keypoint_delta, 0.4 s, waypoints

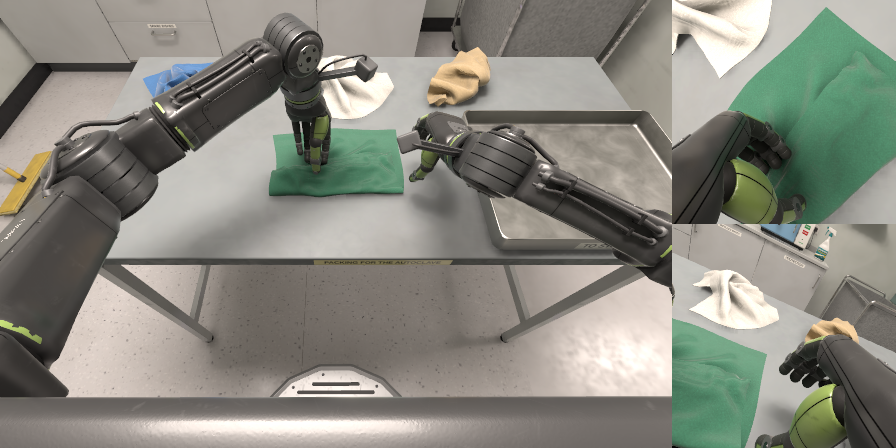R 147 440 420, -22 93 29, 14 -27 95, 66, tips 15 6 124, 21 87 125, 4 87 125, -13 88 122, -28 90 109. L -33 472 433, -1 86 -50, -12 -50 -86, 37, tips 15 -22 124, 21 -76 125, 4 -72 125, -13 -72 122, -28 -75 109. Base. Head 0 58. Camera 1325, 0 85 53, 100 0 0

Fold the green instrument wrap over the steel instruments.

R500499504502499502498502494t500500500i500500500m500500500r500500500l501500500 L499496498502505508501499502t500500500i500503500m500500500r500500500l500501500 B501500500
